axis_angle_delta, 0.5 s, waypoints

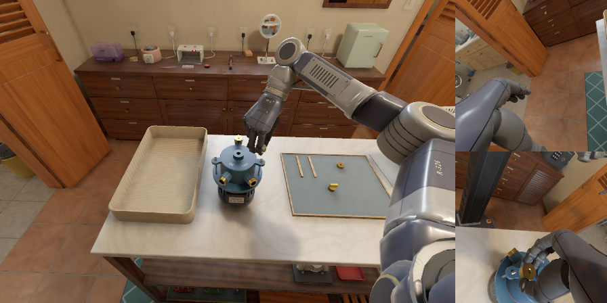R 494 -186 243, 0 0 -100, -62 78 1, 20, tips 15 28 124, 24 63 125, 6 62 125, -10 42 56, -22 41 51. L 378 441 308, 0 0 -100, -94 -35 0, 96, tips 15 12 123, 21 -106 124, 4 -106 125, -13 -107 122, -28 -104 102. Base. Head -12 45. Camera 100 -3 641, 70 -15 -70, -21 -98 1

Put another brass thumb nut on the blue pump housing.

right position: -0.9 -0.2 -2.2; gripper: 0.6; thumb: 0.1 1.2 -0.3; index: -0.1 -0.5 -0.2; middle: 0.1 -0.5 -0.2; ring: 0.0 0.0 0.0; little: 0.0 0.0 0.0
left position: 0.0 0.1 0.0; rotation: -0.10 0.99 -0.03 0.4
base: -0.1 0.0 0.0
